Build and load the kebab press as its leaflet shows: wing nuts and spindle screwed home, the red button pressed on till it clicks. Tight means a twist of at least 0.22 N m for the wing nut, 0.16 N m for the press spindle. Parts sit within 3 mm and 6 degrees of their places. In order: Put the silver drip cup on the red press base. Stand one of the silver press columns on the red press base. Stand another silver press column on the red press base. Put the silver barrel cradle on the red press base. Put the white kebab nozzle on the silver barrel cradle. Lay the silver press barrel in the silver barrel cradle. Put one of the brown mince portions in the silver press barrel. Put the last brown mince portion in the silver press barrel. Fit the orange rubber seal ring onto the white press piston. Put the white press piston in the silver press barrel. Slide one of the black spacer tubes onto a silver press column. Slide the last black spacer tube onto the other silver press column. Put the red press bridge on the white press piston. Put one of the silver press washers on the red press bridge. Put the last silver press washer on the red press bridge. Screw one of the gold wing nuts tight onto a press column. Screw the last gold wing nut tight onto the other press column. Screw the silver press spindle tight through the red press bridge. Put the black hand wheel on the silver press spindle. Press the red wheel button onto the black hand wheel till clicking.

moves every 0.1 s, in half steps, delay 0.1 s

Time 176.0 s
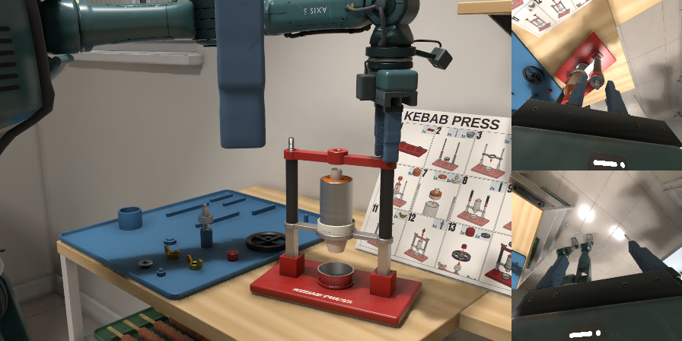C514 R497512334500600500503500400110e435457291 L547546461499600501508501400034e483493498

L496410502
L486400506
L475404512
L461428518500498500500
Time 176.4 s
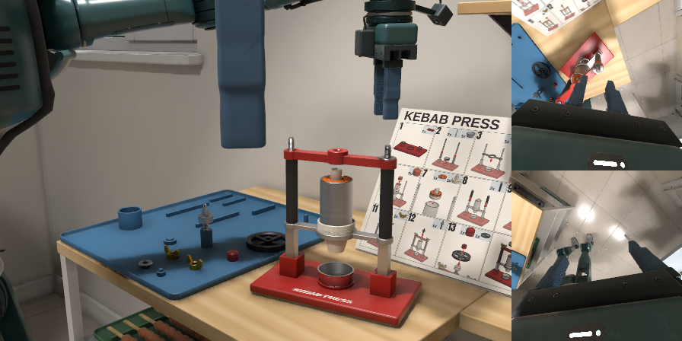C514 R497512333500600500503500400110e435457291 L546529462499600501508501400034e483485498

L448458526
L432496535
L419524539500498500500
L412552541499496501500
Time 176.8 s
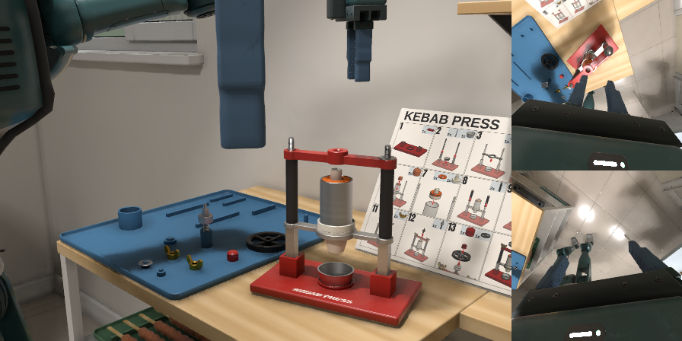C514 R497512333500600500503500400110e435457291 L535519467500600501509501400034e476482509

L412570541499496501506
L414580542
L415582541
L413582539499498501500e425526559
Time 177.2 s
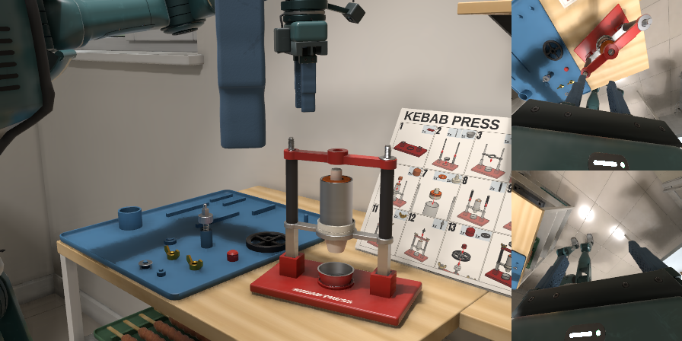C514 R497512333500600500503500400110e435457291 L513535477500600500511500401040e459491530

L413580539499496501500e424524552
L412578541
L415578541501498501500
L416580539501498501500
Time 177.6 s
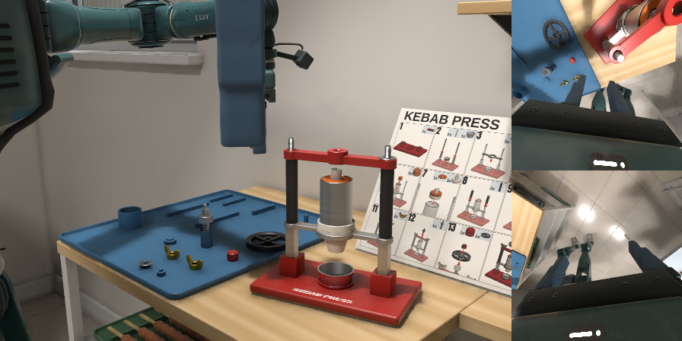C514 R497512334500600500503500400110e435456291 L496550484499600500513500401040e446495539

L416580539499498501500
L413580539499498501500
L413578539500496500500
L415578541
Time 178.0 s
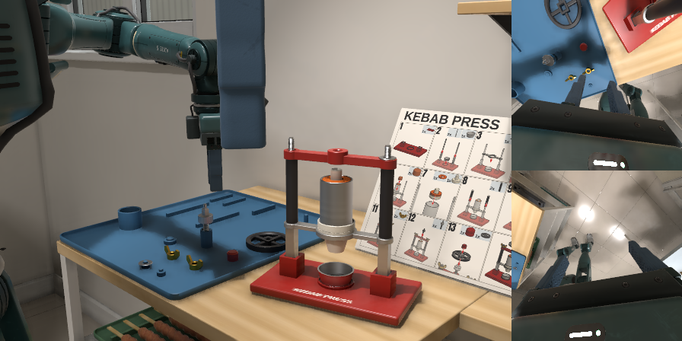C514 R497512334500600500503500400110e435456291 L475570494499600500515500401040e422499546

L415578538500498500500
L417576529e436492503
L423572518500498500500e455494498
L438560502e480500498
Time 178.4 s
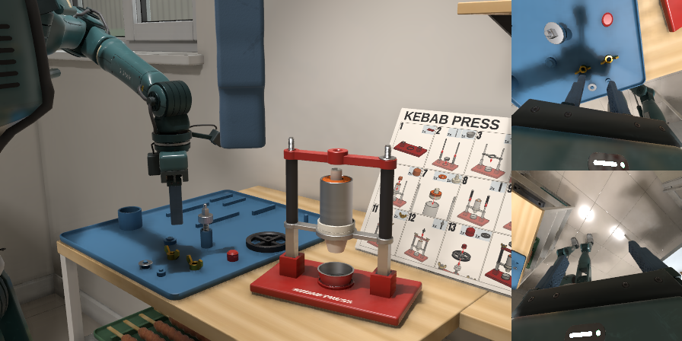C514 R497512334500600500503500400110e435456291 L459585501499600499516500401040e410498547

L453548489
L470534482
L480522484
L488514489
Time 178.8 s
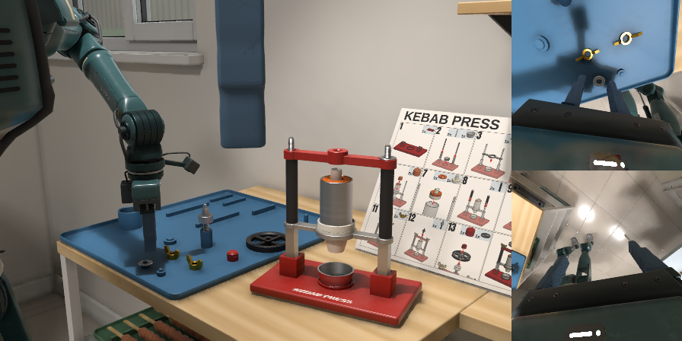C514 R497512334500600500503500400110e435457291 L447596499499600500517500401040e409499547

L493510493
L496506496
hold
L499502499
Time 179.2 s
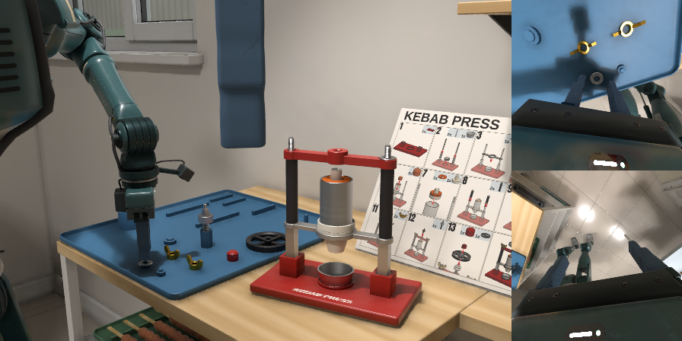C514 R497512334500600500503500400110e435457291 L445598498499600500517500401040e410499547

hold
hold
hold
L500512500
